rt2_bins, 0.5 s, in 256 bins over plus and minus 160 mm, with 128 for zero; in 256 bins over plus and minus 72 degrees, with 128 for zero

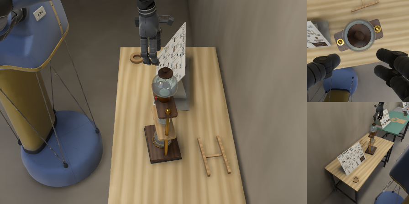R 711 -233 575, 15 1 -99, 0 -100 -1, 58, tips 0 -41 177, 15 40 178, -15 39 178. Base. Camera 924 -1182 1421, -15 64 -75, 97 23 1

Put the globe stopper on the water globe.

0 91 129 166 127 103 128 155 128 127 128 128 128 128 128 128 128 128 128 128
